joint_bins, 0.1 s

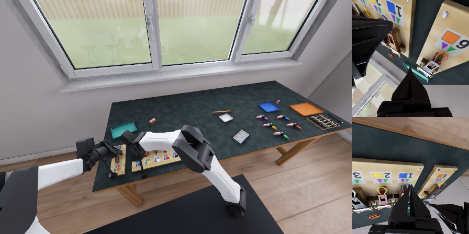R joints 47 43 79 30 96 43, 413 95 44, 40 28 -87, -9 96 27, 2. L joints 6 17 129 -15 69 36, 481 172 74, 67 -43 -60, -8 77 -64, 0. Camera 32 -25 710, 69 -22 -69, -30 -95 0

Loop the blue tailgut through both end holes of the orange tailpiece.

127 126 132 126 128 128 5 128 128 128 128 128 128 0
